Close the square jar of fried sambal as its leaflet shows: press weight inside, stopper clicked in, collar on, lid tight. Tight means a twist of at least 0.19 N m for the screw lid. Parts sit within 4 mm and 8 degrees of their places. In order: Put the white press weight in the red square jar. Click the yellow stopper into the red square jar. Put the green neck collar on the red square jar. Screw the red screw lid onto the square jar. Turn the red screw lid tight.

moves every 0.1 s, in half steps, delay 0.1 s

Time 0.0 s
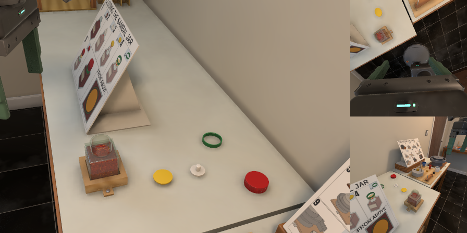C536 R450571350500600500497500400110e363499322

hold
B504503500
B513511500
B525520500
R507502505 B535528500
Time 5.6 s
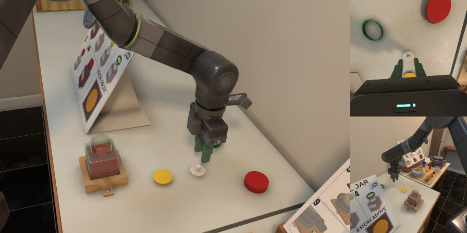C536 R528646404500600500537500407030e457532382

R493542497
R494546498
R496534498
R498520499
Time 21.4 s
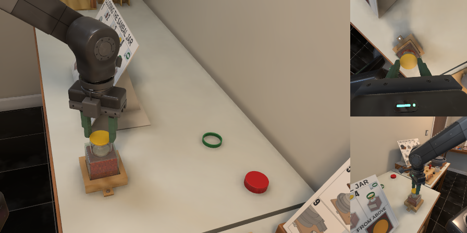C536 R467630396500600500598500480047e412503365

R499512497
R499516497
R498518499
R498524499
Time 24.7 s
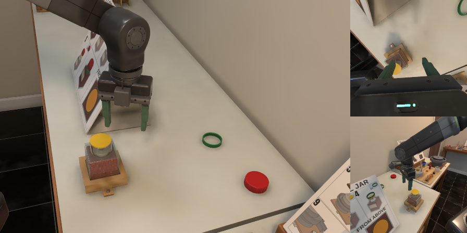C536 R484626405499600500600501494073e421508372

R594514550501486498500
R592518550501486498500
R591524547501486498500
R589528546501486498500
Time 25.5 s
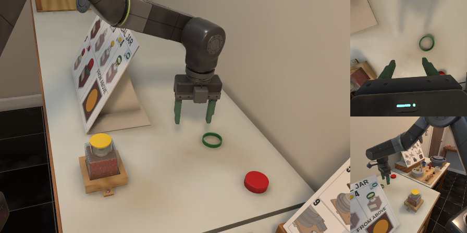C536 R525637428500600499599500517073e452534392

R562550533501486498500
R541546522503488499500
R519532510503490499500
R506518502501494498500
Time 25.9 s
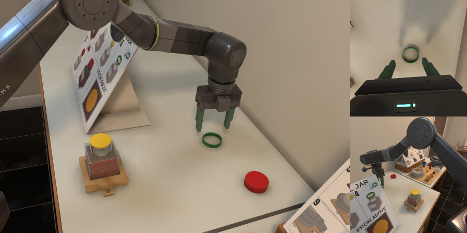C536 R539648435500600500596500527073e463551399

R500508500
hold
R499498497500500500500
hold
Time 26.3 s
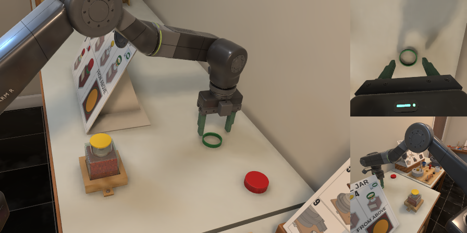C536 R540651436500600500596500530073e464553399

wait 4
R496496498
hold
hold
hold
R497506497
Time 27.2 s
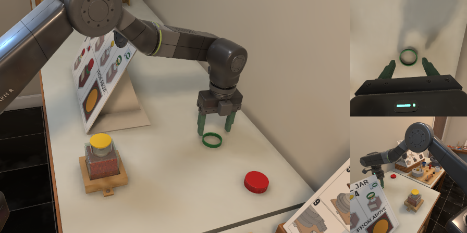C536 R540651436500600500596500530073e464553399

R495516496
R495526496
R496530498
R496524498
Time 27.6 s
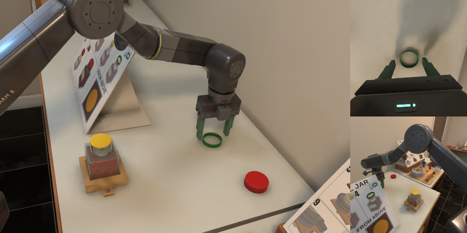C536 R539656435500600500596500530073e464554400

R496512498
R499502497
hold
hold
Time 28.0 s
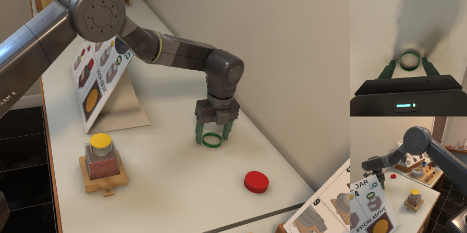C536 R539658435500600500596500530073e465556400

R498498499500500500480
hold
hold
hold
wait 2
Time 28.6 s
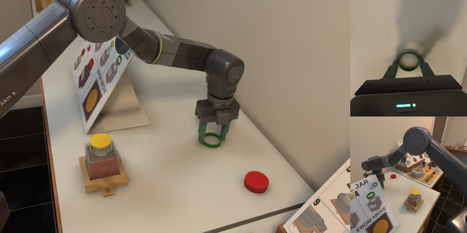C536 R539658435500600500596500530057e465556400

R499498497500500500494
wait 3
R496484498501496498500
R493470497501492498500
R479454489500488500500
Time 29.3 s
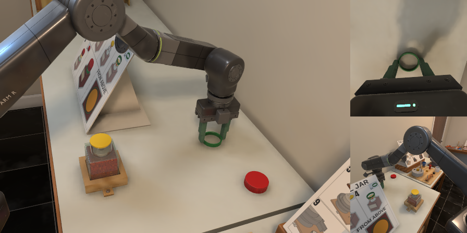C536 R539656435500600500595500532057e465555400

R460448477499486502500
R440444466500488500500
R428444461500488500500
R420446458500486500500
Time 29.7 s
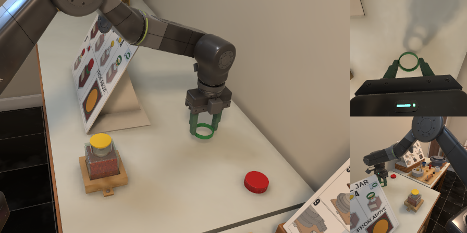C536 R529646430501600500591500540057e458543396

R418452457499486502500
R418454457499488502500
R417454454499488502500
R417454454500488500500
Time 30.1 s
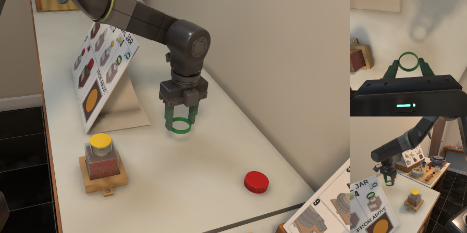C536 R512635421500600500587500549057e445526388

R417454454500488500500
R419452455499486502500
R419454455499486502500
R417460454499488502500
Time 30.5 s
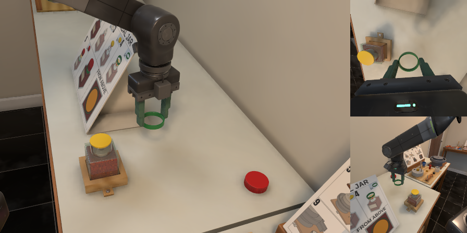C536 R494625411500600500581500558057e429513377

R414468453500488500500
R414482451500486500500
R418498452499486502500
R435514464499488502500
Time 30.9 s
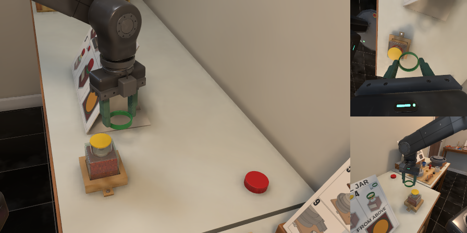C536 R475620401501600500575499566057e414504366

R456526475500488500500
R478524486500490500500
R492516494
R496508498499498502500
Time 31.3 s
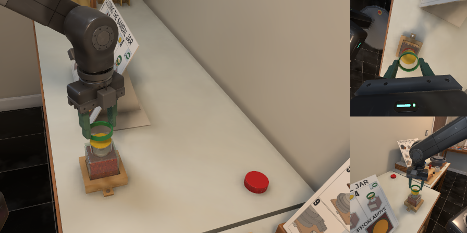C536 R467624396500600500570500572057e408502362

hold
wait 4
R501500498
hold
R501500498
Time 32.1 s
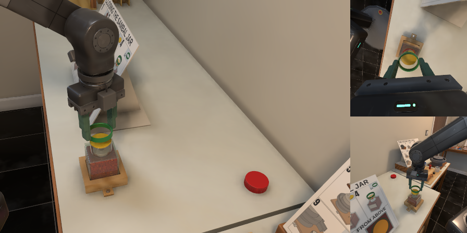C536 R467625396500600500569500572057e409503363

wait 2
R498510499
R497522501
R499530502
R500532500
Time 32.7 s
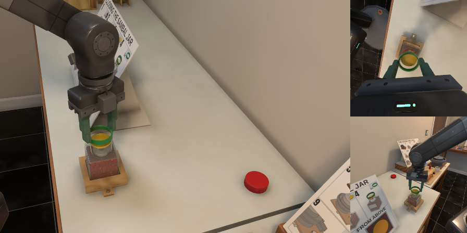C536 R467628396500600500569501572057e411503364

R499532497
R499532497501500498500
R499524497
R498516499
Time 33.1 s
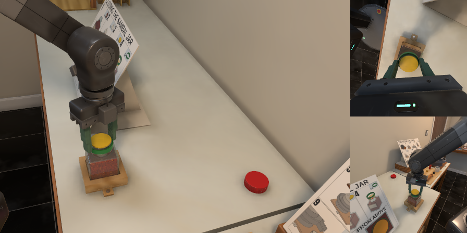C536 R467635396500600500569500572057e415505369

R500508500
hold
hold
R499500497500500500511
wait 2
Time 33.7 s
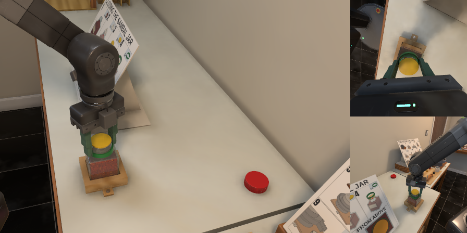C536 R467637396500600500570500572057e416506370

hold
hold
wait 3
R500484500
R501468498
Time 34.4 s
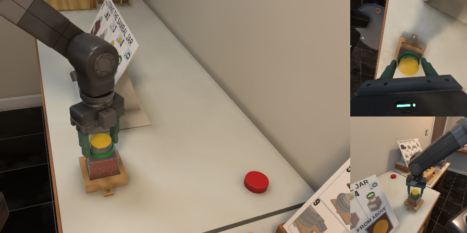C536 R467638396500600500569500572068e416506370

R507458499502496501500
R519458497502492501506
R548468499500490500500
R576482500500488500500
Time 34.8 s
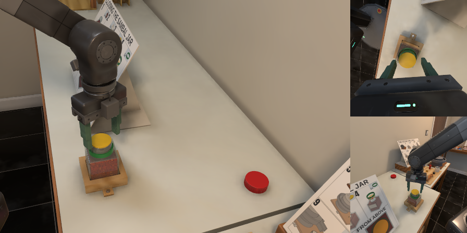C536 R469630396500600500567500574068e413504366

R597496497500486500500
R604502496500486500500
R606504497498488499500
R605506499499488497500
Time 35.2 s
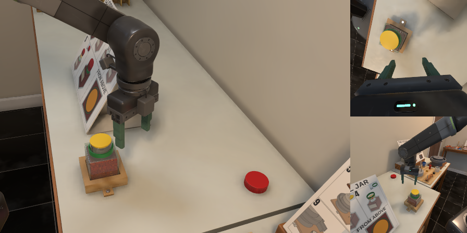C536 R489628396499600500560500580074e425508369

R605510499501488498500
R606510497501488498500
R606510497501486498500
R606512497501486498500
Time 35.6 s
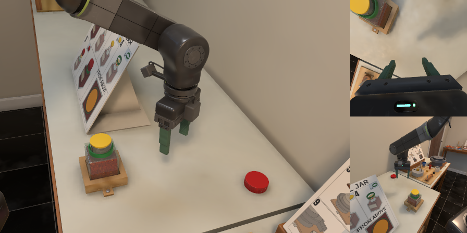C536 R513630396500600500552500586074e441517373

R604516496500488500500
R601520497500488500500
R598526498501488498500
R599532496501488498500
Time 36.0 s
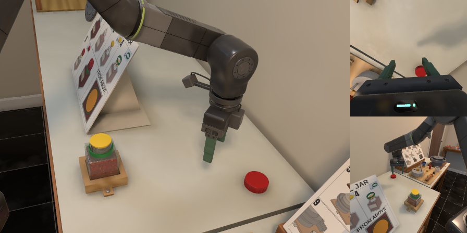C536 R536634396499600500543501590074e458530376

R597538497501486498500
R590542497501486498500
R570544499501488498500
R546544498501488498500
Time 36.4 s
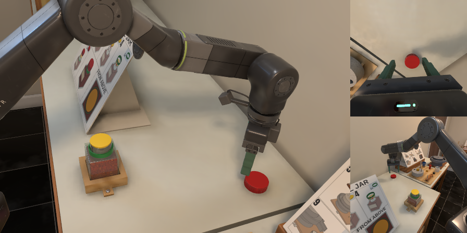C536 R558642396499600500533500594074e473549378

R522532499501490498500
R507518499
R500506500501498498500
hold
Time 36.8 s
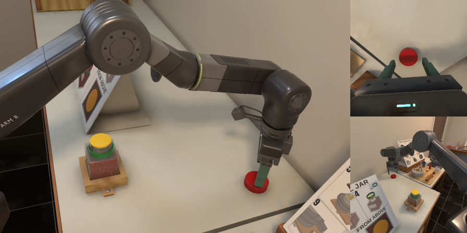C536 R565650395499600500527500596074e479559379

hold
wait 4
R496498498
hold
R496496498
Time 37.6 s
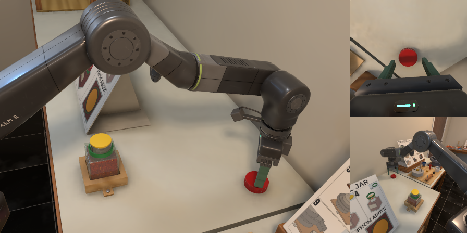C536 R564650396500600500526500596074e479559379

hold
hold
R497508497
R495520496
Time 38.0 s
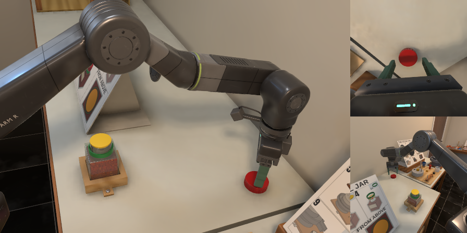C536 R564650396500600500526500596074e479559379

R495530496
R497532497
R497526497
R496514498
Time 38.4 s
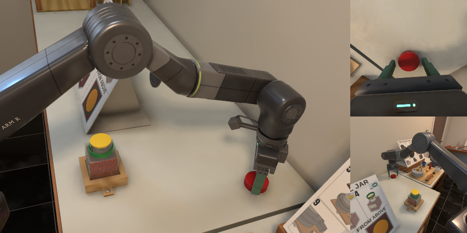C536 R564657395500600500526500596074e480561379

R498504499
hold
hold
R499496497500500500480
hold
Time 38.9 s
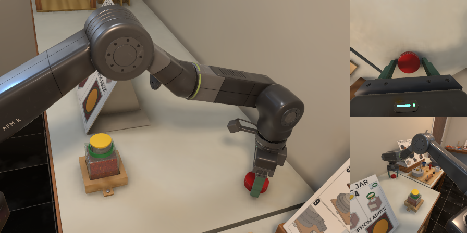C536 R564658395500600500526500596074e480562379

R498498499
hold
hold
hold
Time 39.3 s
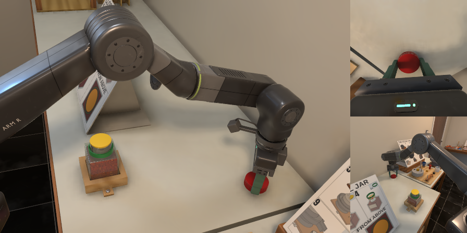C536 R564658395500600500526500596058e480562379

hold
R497498497500500500494
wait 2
R498498499
R498496499
R498484499501496498500
R494470500501492498500
R473458497500490500500
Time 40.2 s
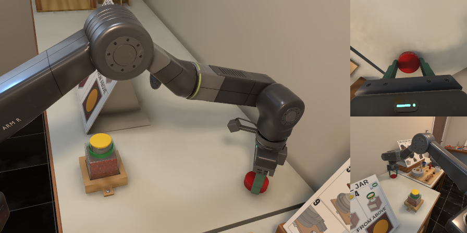C536 R564657395500600500525500597058e480561379

R451452499500488500500
R428448500500486500500
R411450499499486502500
R405452499499486502500
